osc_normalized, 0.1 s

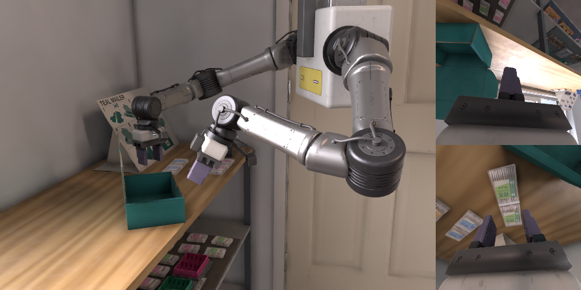R 594 -94 91, 0 0 -100, 75 66 0, 51. L 466 314 161, 50 -3 -87, 7 100 0, 0. Base. Camera 517 1241 483, -11 -96 -26, -99 12 -2

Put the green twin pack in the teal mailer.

[0.004, -0.004, -0.063, 0.000, 0.000, 0.000, -0.41, 0.000, 0.000, 0.000, 0.000, 0.000, 0.000, 1.00, 0.000, 0.000, 0.000]
